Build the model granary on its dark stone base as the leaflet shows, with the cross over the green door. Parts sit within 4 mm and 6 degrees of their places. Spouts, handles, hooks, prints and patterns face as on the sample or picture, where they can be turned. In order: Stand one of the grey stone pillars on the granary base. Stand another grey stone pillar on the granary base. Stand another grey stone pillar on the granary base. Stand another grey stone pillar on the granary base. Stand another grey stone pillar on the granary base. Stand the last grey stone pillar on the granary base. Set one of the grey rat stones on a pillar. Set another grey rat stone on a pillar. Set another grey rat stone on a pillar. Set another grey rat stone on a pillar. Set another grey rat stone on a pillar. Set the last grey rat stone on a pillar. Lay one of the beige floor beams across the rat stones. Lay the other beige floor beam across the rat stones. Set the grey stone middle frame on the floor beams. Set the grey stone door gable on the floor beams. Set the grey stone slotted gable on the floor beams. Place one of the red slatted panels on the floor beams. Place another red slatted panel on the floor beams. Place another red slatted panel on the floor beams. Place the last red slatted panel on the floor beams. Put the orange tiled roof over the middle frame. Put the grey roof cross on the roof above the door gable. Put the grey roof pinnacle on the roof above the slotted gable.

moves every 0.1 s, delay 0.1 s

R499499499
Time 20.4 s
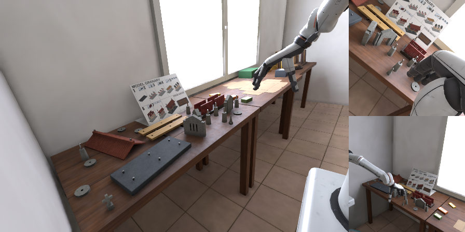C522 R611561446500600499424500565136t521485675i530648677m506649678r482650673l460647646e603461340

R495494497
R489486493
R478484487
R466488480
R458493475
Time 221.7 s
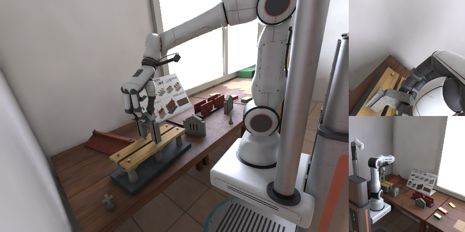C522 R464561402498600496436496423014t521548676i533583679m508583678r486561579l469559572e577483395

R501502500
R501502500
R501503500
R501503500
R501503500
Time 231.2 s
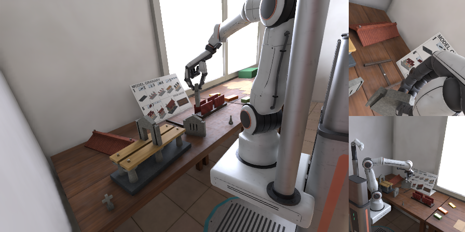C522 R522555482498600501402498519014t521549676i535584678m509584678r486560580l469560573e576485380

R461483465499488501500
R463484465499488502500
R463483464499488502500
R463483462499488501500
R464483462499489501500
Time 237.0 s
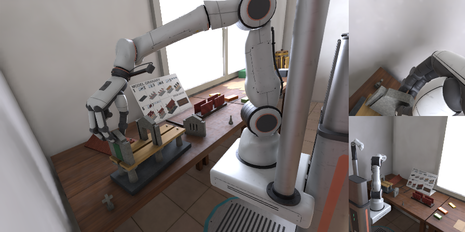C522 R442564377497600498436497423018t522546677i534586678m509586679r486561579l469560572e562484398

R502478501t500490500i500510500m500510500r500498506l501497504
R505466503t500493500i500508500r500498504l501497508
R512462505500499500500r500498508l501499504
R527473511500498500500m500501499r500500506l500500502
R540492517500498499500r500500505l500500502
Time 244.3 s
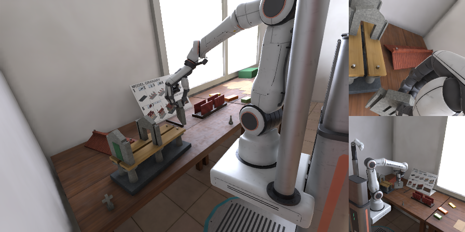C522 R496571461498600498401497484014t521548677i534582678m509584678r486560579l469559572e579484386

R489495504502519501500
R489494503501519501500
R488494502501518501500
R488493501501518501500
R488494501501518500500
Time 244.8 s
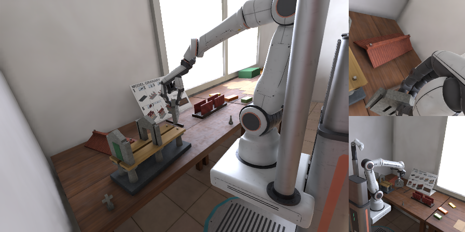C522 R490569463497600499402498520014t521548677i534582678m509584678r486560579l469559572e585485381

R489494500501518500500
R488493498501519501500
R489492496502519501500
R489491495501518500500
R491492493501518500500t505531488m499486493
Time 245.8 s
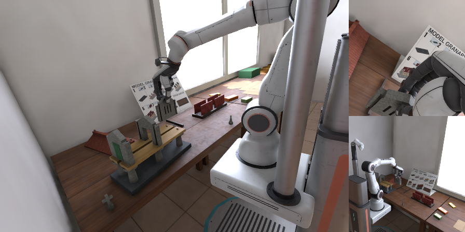C522 R479562458498600502438497578014t521548676i534582678m508584677r486560579l469559572e596487385

R499494488500518500500
R501495488500518499500
R501495488500518499500
R502495488499518499500
R503496487499518499500
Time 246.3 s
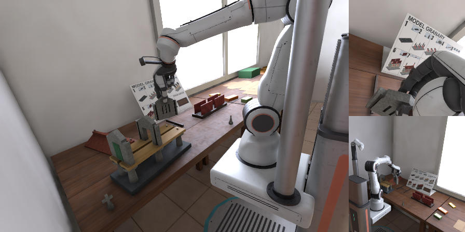C522 R479559452498600504469495595014t521548676i534582678m508584677r486560579l469559572e594486391

R503496487499518499500
R503496487499518498500
R503496487499518498500
R504497488499518499500
R505497488498518499500
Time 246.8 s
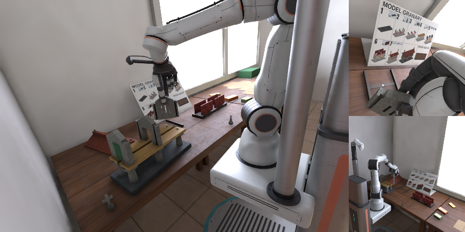C522 R480557445500600505504495600014t521548676i534582679m508584677r486560579l469559572e586484396

R505497488498518499500
R505497488499518499500
R505498487499519499500
R505497487498519499500
R506498486498518498500
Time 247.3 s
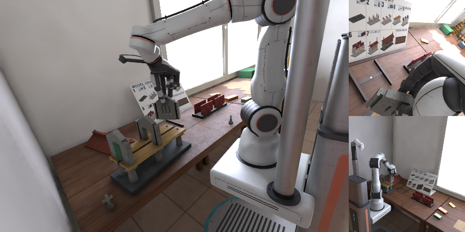C522 R482556438500600505538495592014t521548676i534583679m508584677r486560579l469559572e577483397

R507498484498518498500
R507503484499516499500
R507510486499510499500
R506511490499506499500
R503505495
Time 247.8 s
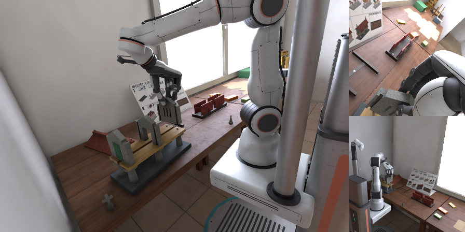C522 R485557430502600504563495577014t521548676i534583679m508584677r486560579l469559572e570483397

R502500499
hold
hold
R501498501499500500500
hold
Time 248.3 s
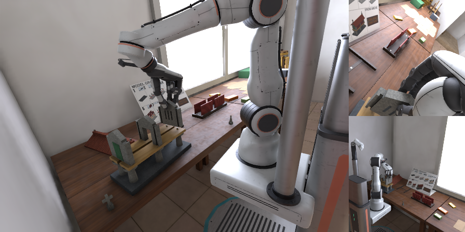C522 R486559428503600503565496576014t521548676i534583679m508584677r486560579l469559572e569483397

R501501500501501501500
R501503500502501501500
R501504500502501501500
R501503500
R501502500
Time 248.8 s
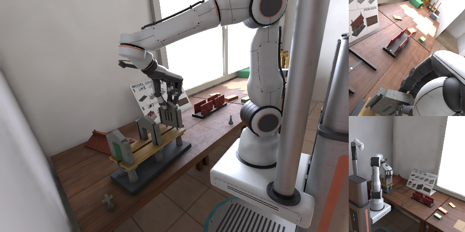C522 R486561429502600505566495575014t521548676i534583679m508584677r486560579l469559572e569483397

R501502501
R501503501
R501503500
R501503500
R501502500
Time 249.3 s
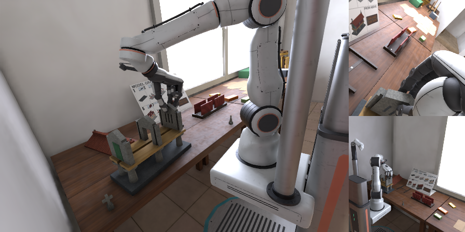C522 R486563429502600505566495575014t521548676i534583679m508584677r486560579l469559572e569483397

R501501501
hold
R501499500
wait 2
R501501500t502516495i498491497m500493497
Rt499500500i500499500m500499500
R501501500t500499500i500501500m500501500
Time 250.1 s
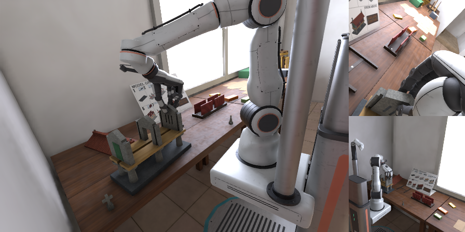C522 R486564429502600505566495575015t521547677i534583679m508584677r486560579l469559572e568483397

Rt500499500i500502500m500502500
Rt500499500i500502500m500502500
R501499500t500498500i500502500m500503500
R501492500t500492500i500510499m500509500r500500504l501498504
R501483501t501491500i500511499m500510500r500498505l500498504
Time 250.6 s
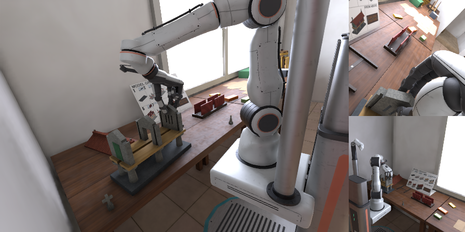C522 R486564428502600505566495575021t521544677i534586679m508588678r486560580l469559572e568483397

R501477501t501494500m500507500r500496506l501498508
R501476500r500498507l501498506
R501484500l500500504
Rr500500506l500500502
Rr500500503l500500503
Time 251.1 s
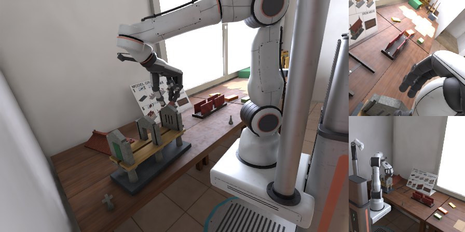C522 R486554428501600505566495575038t522537677i534597678m508596678r486557590l469556581e570483397

Rr500500503
hold
Rl501499501
R501499501r500500501
R501499502
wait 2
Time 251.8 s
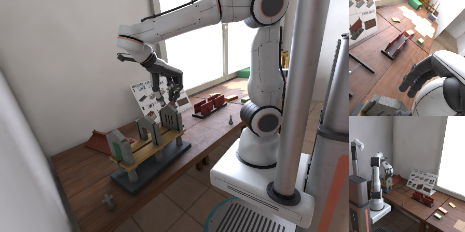C522 R486554429502600505566495575038t522537677i534597678m508596678r486557594l470555585e570483397

hold
R502487503500499500500t500506500i499495500m501496500
R505477509500497500500
R511482522500492500500t500505500i500495500m500495500
R517494535500487500500t500504500i500495500m500495500
R520504540500484500500t499500500i500501500m499500500
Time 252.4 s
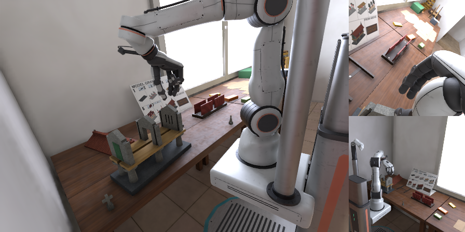C522 R488548433501600505561495579028t522542677i533592678m509592678r486557594l470555585e574483397

R520511539500483500500t500508498i499497499m500497499r500500498l500501499
R519515538501483500500t500502500i500498500m500498500r499500500l500501500
R518515538501483500500t501506498i500496499m500497499r500500499l500500499
R518515538501482500500t501511497i499494499m500494498r500501496l501500497
R519515538501482501500t500498501i500500501m500500501r500500501l501500501
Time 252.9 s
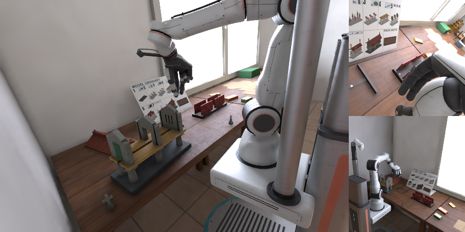C522 R498554455501600503533497594019t522547676i533588678m509588677r486557593l470556584e591485392

R519515538502483501500t499500500i500501500m500500501r500500501l501500500
R519515538502483501500t499492502i501503501m500503502r500500503l500500502
R518515538502483501500
R519515538502483501500m500501500
R519516538502483500500
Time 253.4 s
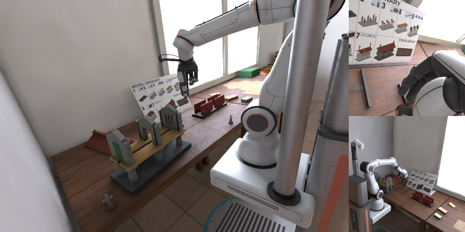C522 R508563475500600502500498600019t521547676i534588678m509587678r486557594l470556584e596488380

R518515537502483501500
R517514535502484501500
R517513534502485501500
R515512532502486501500
R515511531502487500500
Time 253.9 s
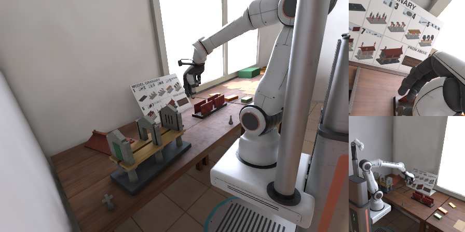C522 R517571495499600501468498595021t521546676i534588678m509588678r486557594l470556584e585486377

R515511530501488500500
R514512530501488501500
R514512530501487501500
R515514533501486500500
R517516536501487500500
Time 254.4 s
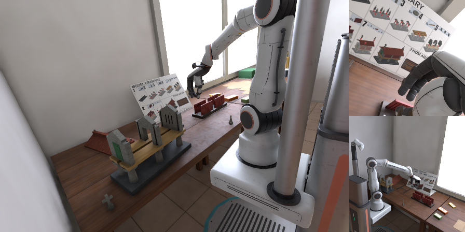C522 R525577511498600501444498583021t521546676i534588678m509588678r486557594l470556584e575483390

R516519534501489501500
R512520525501494501500
R508517515501498500500
hold
R501501500501500500500
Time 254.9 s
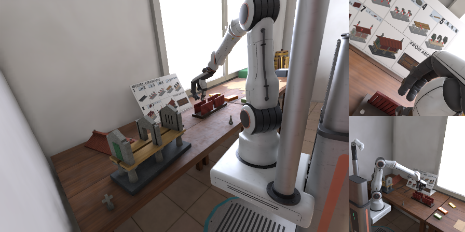C522 R532587526497600501431497573021t521546676i534588678m509588678r486557594l470556584e571484410

R500499499
hold
R499503499t500505500i500495500m500495500
R499511499
R499516499i500494500m500495500
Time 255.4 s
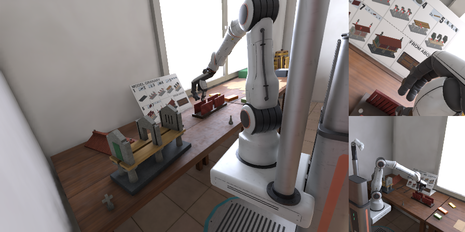C522 R532588527497600502431497573019t521546676i534587678m509587678r486557594l470556584e571484411

R499515499t500504500i500494500m500495500
R500510499t500504500i500494500m500495500
Rt500504500i500494500m500495500
Rt500504500i500494500m500495500
Rt500503499i499497499m500499499
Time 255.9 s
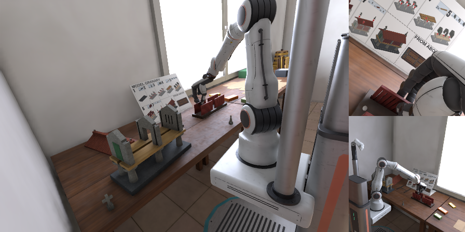C522 R532595527497600502431497573004t522553677i534578679m509578678r486557594l470556584e571485413

Rt501512496i498494497m500496497r500500497l500500498
Rt502522492i497491495m499492495r500500496l501500496
Rt503525491i497488495m499489495r500500496l501501496
Rt503523491r500500496l501501496
Rt503523491i498487495r500500496l501501496
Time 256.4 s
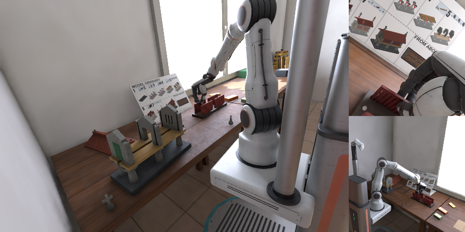C522 R532594527497600502432497573001t521555676i533577678m509577677r486557590l470556581e571485413

Rr500501496
Ri497487495r500501496l500501497
Rr500501496l500501497
hold
R499499498r499501496l500501497
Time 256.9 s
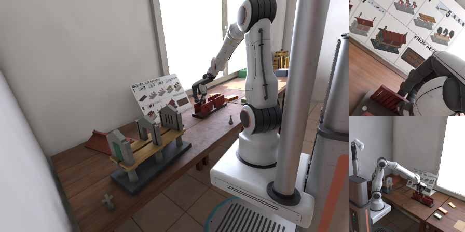C522 R532594527497600502432497573000t521555676i534576678m509577677r486558584l470558576e571485413

hold
hold
Rr500502499
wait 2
R500492499
R499482499
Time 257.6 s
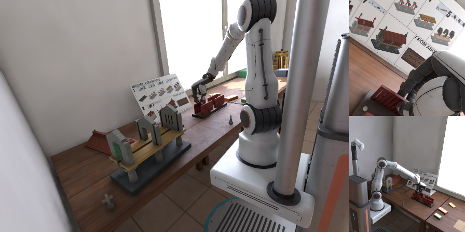C522 R532594526497600502431497573000t521555676i534577678m509577677r486560580l469559573e571484413

R492473493
R482470486
R471473479500499500500
R464479473
R462483469500499500500
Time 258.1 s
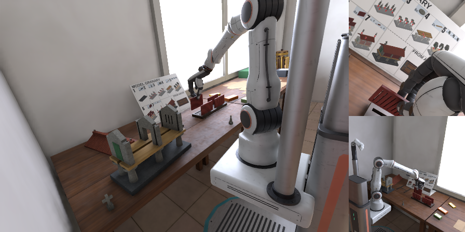C522 R524581521497600502431496572000t521555676i534576678m509577677r486560580l469559573e572483404

R462483468500498500500
R464482467
R465482465
R467483465499498501500
R468483464
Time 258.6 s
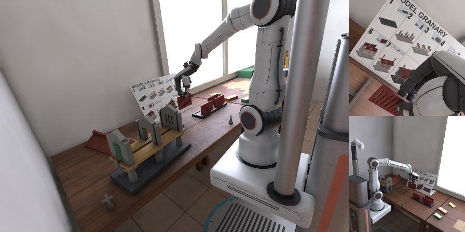C522 R504572504498600503430497571000t521555676i534576678m509577677r486560580l469559573e576483392

R469482462499498501500
R471482461
R473482460499499500500
R475483460499498500500
R476482458
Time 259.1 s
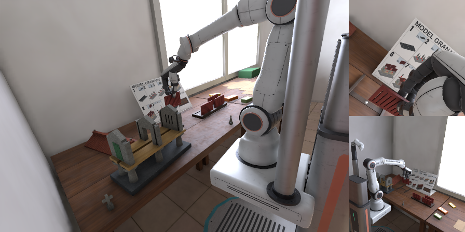C522 R487563483498600503428497569000t521555676i534576678m509577677r486560580l469559573e584484385

R478482457
R479482456499498501500
R481483456
R483484455498498500500
R485484454498498500500
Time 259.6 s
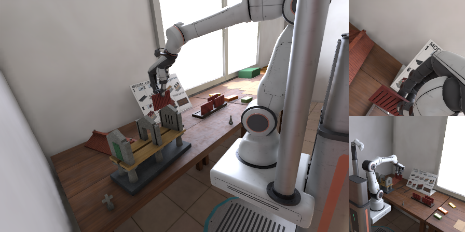C522 R474553459498600504426496568000t521555676i534576678m509577677r486560580l469559573e593486385

R487483454
R489484453499498500500
R490486453
R491488456
R494498467
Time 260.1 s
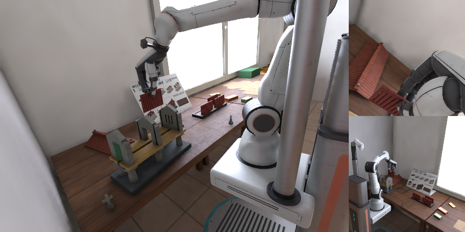C522 R467544433497600504425495566000t521555676i534576678m509577677r486560580l469559573e598487392

R496508479
R498508491
R500503498
hold
R501500501499499500500
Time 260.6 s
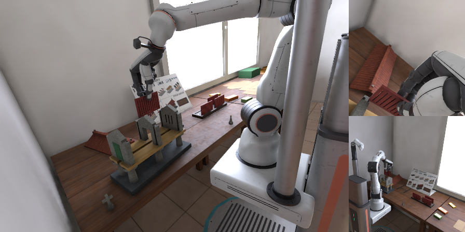C522 R465545423498600503425496566000t521555676i534576678m509577677r486560580l469559573e598487395

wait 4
R501500501
hold
R501500501
hold
hold
hold
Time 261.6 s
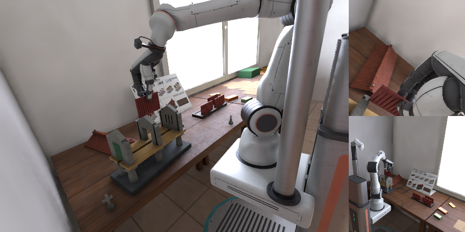C522 R465546423498600502424497565000t521555676i534576678m509577677r486560580l469559573e598487395

R501502501501501500500
R501504501502501501500
R501505500
R501504500
R501504501
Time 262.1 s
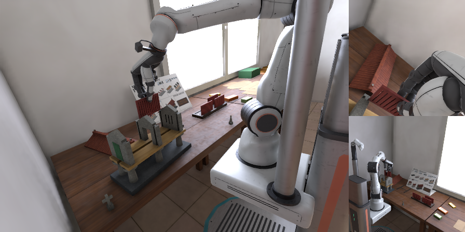C522 R465547423497600504425495566000t521555676i534576678m509577677r486560580l469559573e599487395

R501505501
R501505501
R501504500
R500504500
hold
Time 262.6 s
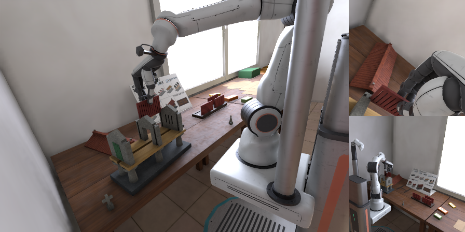C522 R465550423497600504425495566000t521555676i534576678m509577677r486560580l469559573e599487395

hold
hold
R501505501
R501512501
R501518500
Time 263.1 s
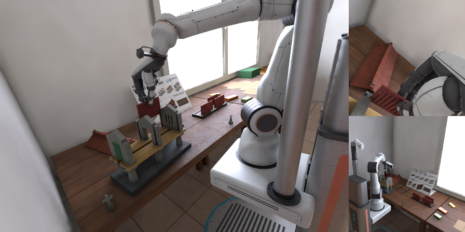C522 R465552424497600504425495566000t521555676i534576678m509577677r486560580l469559573e599487395

R500520500
R501522501
R501522501
R501520500
R500517500
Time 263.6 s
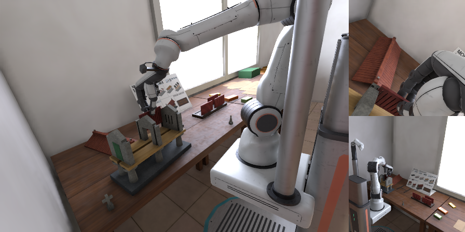C522 R465564424497600504425495565000t521555676i534576678m509577677r486560580l469559573e598487395

R501513501
R501509501500501500500
R501504500
hold
hold
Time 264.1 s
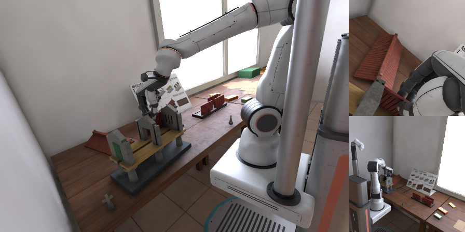C522 R465570423497600504425495566000t521555676i534576678m509577677r486560580l469559573e596486395

hold
R500500501t501511497i499494498m499494498
R500501501t501500500i500499500m500499500
Rt500499500i500501500m500501500
Rt500499500i500502500m500502500
Rt500499499i500502499m500503499
R501498500t500498500i500503500m500503500
R501489500t500492500i500509500m500508500r500499502l500499502
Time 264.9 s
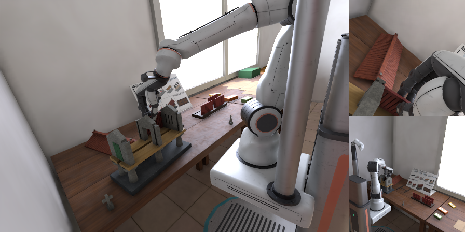C522 R465570424497600504425495566005t521553676i534579678m509579678r486560580l469559573e596486395

R501478501r500497509l501497508
R502467504t500496500l500499506
R503462510t500499500r500499504l500499503
R508475526r500500503l500500502
R513494542500501500500r500500503
